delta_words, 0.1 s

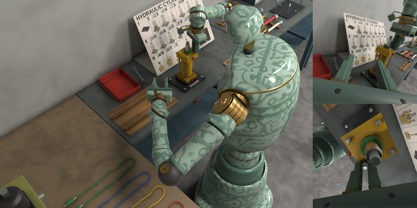R 166 1060 1366, 0 100 0, -44 0 90, 12. L -19 1036 1112, 5 3 100, 100 0 -5, 44. Base. Camera 1271, -3 73 68, 100 4 0

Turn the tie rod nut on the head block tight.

R right 1 away 1 tipaway 0 open 15 L right 0 B500500500
